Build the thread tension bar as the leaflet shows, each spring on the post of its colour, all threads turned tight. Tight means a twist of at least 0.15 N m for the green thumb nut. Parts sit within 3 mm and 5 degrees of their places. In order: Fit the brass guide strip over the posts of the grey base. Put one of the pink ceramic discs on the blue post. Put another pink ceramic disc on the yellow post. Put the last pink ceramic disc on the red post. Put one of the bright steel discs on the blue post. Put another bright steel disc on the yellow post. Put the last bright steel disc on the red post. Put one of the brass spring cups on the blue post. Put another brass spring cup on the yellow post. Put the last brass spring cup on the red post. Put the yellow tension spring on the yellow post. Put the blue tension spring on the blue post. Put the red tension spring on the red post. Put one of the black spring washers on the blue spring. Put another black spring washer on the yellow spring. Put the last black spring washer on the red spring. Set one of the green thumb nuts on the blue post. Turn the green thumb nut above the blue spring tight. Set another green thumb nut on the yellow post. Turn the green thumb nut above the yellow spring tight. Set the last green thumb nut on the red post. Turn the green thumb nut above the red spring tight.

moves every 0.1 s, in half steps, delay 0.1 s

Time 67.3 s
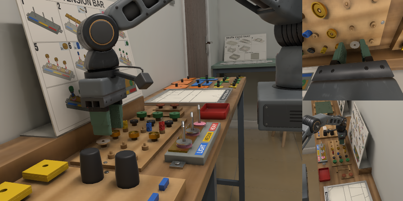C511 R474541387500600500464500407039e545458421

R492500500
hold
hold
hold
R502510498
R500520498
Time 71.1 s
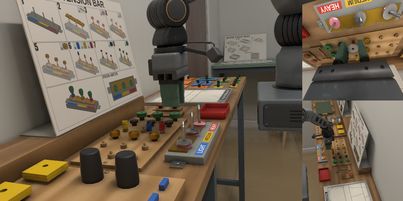C511 R513532400500600499464499407029e570429431

R554500518
R533500510
R517500505
hold
R502500500
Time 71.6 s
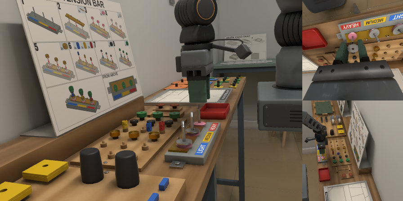C511 R526532405500600499464499407029e579424435

hold
hold
R500508500
R500520500
R500530500
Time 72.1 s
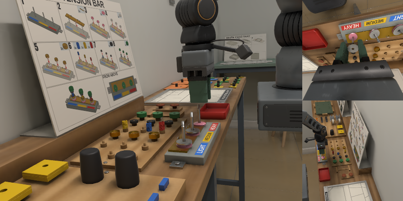C511 R526533405500600499464499407029e579424435

R498536502
R500542502
R500542500
R500530500
R500516500
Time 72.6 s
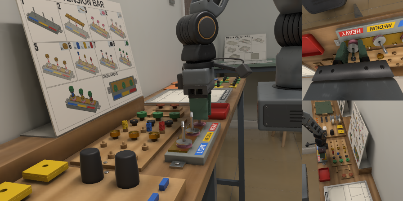C511 R526543405500600499464500407029e572428431

hold
hold
R500500500500500500510
hold
hold
hold
